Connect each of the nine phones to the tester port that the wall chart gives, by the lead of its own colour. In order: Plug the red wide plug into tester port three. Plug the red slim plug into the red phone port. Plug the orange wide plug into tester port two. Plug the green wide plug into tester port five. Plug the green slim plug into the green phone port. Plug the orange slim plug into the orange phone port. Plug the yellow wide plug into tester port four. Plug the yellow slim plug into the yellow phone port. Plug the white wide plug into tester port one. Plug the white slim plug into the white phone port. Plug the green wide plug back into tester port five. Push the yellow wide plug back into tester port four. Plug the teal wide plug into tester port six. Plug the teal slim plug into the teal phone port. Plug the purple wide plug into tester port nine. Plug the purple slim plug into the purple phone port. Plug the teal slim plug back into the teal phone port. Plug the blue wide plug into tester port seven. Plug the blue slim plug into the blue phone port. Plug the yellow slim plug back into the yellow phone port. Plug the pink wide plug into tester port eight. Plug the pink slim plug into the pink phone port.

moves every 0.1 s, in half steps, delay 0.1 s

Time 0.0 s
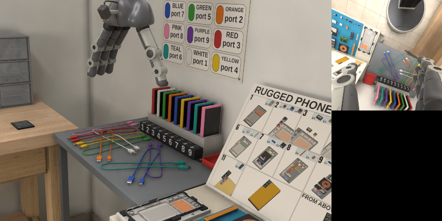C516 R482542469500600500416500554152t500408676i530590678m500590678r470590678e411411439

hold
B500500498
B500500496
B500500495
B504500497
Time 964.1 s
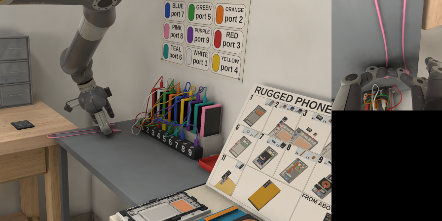C516 R453615570533592521473488596000t500490659i530605671m500508662r470606671e463493483

hold
Rr500499501
Ri500499500
Rt500503497i500501499m500494496r500501499
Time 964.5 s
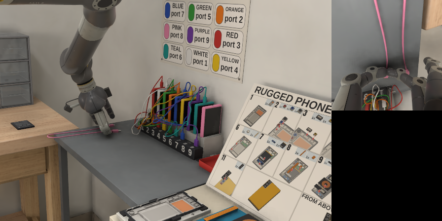C516 R453615570533592521474488596000t500490659i530603672m500508662r470603672e463493483

Rt500498498i500510494m500501497r500510494
Rt500492499i500516489m500508498r500516489
Rt500490500i500516489m500510499r500516489
Ri500513490r500513490
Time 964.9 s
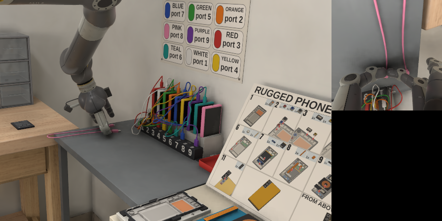C516 R453615570533592521474488596000t500488657i530611667m500510659r470612667e463493483

hold
hold
hold
Ri500501499
hold
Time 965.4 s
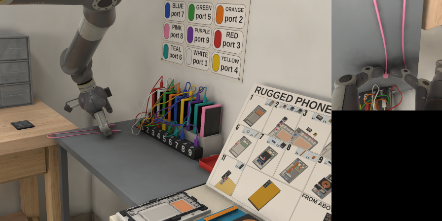C516 R453615570533592521474488596014t500480658i530624657m500518660r470625657e463493483

R500492500500500497500
R498480499501502493500
R500470500501504490500
R503468503499504489500e490476512
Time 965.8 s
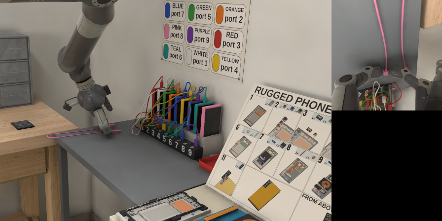C516 R453613570536591521475488596015t500479658i530625657m500518660r470625657e462491484

R513476503498504487500e490484512
R522488505499506486500e487494518
R520496507499504489500
R510500503500502494500
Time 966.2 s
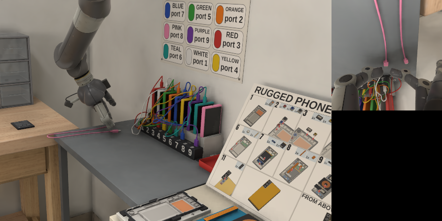C516 R457608571546587519477491597015t500479658i530625657m500518660r470625657e460488487

hold
hold
hold
R500514500503498505500
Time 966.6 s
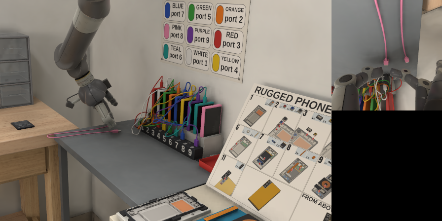C516 R458608571547586519477491597015t500479658i530625657m500518660r470625657e459488488

R500526500506496508500
R501526498505496507500
R498522499
R498518499
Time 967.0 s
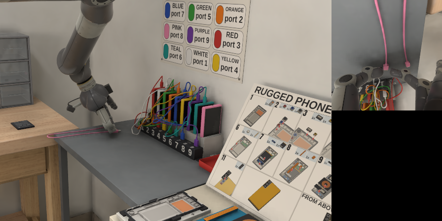C516 R458613571543588522476488596015t500479658i530625657m500518660r470625657e461491486

R500516500e504518495
R502508501502500501500e504514495
hold
hold
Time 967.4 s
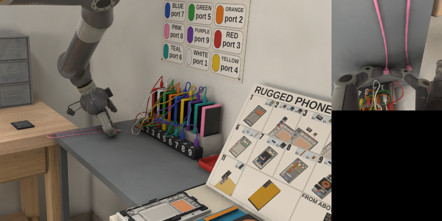C516 R458615571542588523476487596015t500480658i530625657m500518660r470625657e461494485

hold
Rt500504500m500496500
R500502500t500505500m500495500
Rt500505500m500495500
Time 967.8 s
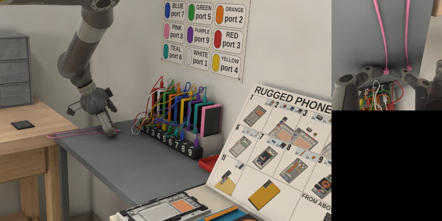C516 R458615571542588523476487596012t500481658i530625657m500516660r470625657e461494485

Rt500504500m500495500
Rt500500499i500499501m500496498
R500502500t500504497i500494505m500490494r500496503
Rt500509494i500493506m500484490r500493506
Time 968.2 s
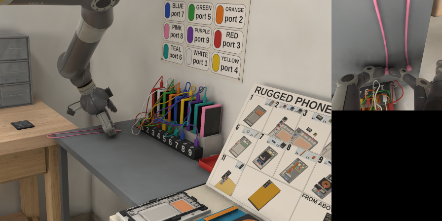C516 R458615571542588523476487596008t500483658i530624657m500514661r470625657e461494485

Ri500492506r500493506
Rt500510494i500492506m500483489r500492506
Ri500492506r500492506
Ri500492505r500492506
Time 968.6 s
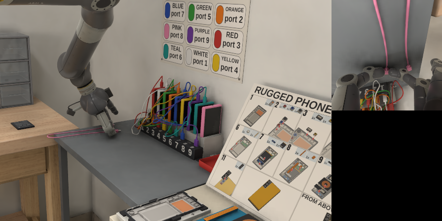C516 R458616571542588523476487596007t500483658i530614665m500514660r470615665e461494485

Ri500492505r500492505
R500500500i500492505r500492505
R500488500i500492505
R500476500t500508495i500492505m500485491r500493504
